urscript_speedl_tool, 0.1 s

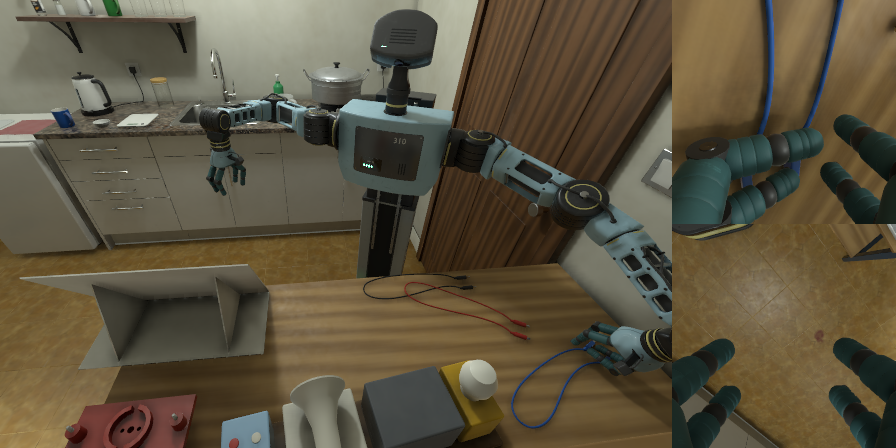R -356 525 895, -1 100 0, -56 0 -83, 64, tips 19 -40 131, 19 40 131, -19 40 131, -19 -39 131. L 624 666 376, -11 91 39, -49 -39 78, 11, tips 19 40 131, 19 13 111, -19 3 123, -19 34 131. Base. Camera 697, 1 61 79, 100 -2 0

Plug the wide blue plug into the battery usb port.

speedl(in_tool([0.000, 0.000, 0.000, 0.00, 0.00, 0.00]), a=5) # right
rq_move(109) # right
set_thumb([0.000, 0.000, 0.000]) # right
set_index([0.000, 0.000, 0.000]) # right
set_middle([0.000, 0.000, 0.000]) # right
set_ring([0.000, 0.000, 0.000]) # right
speedl(in_tool([0.004, -0.008, 0.045, 0.00, 0.00, 0.00]), a=5) # left
rq_move(232) # left
set_thumb([0.000, 0.000, 0.000]) # left
set_index([0.000, 0.000, 0.000]) # left
set_middle([0.000, 0.000, 0.000]) # left
set_ring([0.000, 0.000, 0.000]) # left
set_base([0.000, 0.000, 0.00])
